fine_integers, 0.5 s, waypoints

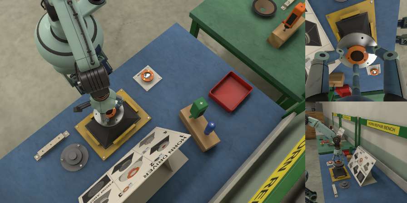R 414 -156 1013, 1 0 -100, -68 73 -1, 53, tips 0 -32 146, 32 17 146, -31 18 146. Base. Camera 769 -290 1909, -27 29 -92, 71 70 1
41371,-15628,101252,-11466,29179,-54,5320,0,-3169,14584,3186,1717,14587,-3136,1751,14643,0,0,0

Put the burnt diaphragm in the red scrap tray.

41380,-15619,102670,-11459,29182,-77,3842,0,-2715,14465,2303,1297,14385,-2194,1307,14426,-9,5,0
